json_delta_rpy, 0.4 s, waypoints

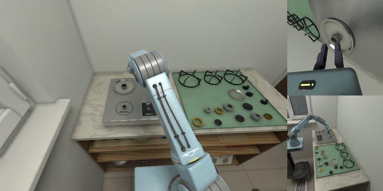R 667 84 976, 17 -59 -79, -20 76 -62, 20. Base. Camera 20 181 1542, 68 -4 -73, -5 -100 0

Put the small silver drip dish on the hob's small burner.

{"arm": {"position": {"x": -17.5, "y": -145.5, "z": 5.6}, "rotation": {"roll": 4.8, "pitch": 1.9, "yaw": 0.1}}}
